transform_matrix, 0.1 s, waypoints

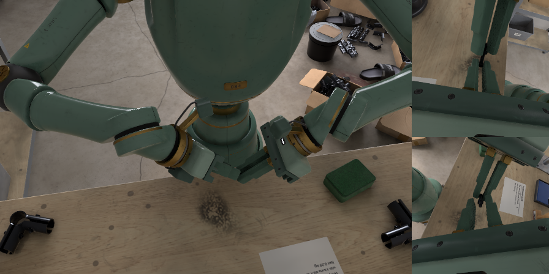R 453 -85 156, -1 70 -71, 81 42 41, 19. L 453 -54 136, 1 -75 -66, -100 -1 -1, 8. Camera 832 -185 759, -61 10 -79, 16 99 -1
right matrix: -0.589 0.808 -0.010 0.453 0.570 0.424 0.704 -0.085 0.573 0.409 -0.711 0.156; gripper: 0.019
left matrix: -0.002 -1.000 0.014 0.453 -0.659 -0.009 -0.752 -0.054 0.752 -0.011 -0.659 0.136; gripper: 0.008

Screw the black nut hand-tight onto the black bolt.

right matrix: -0.979 0.205 -0.002 0.453 0.144 0.697 0.702 -0.084 0.146 0.687 -0.712 0.156
left matrix: -0.002 -1.000 0.013 0.454 -0.659 -0.009 -0.752 -0.054 0.752 -0.010 -0.659 0.136; gripper: 0.000
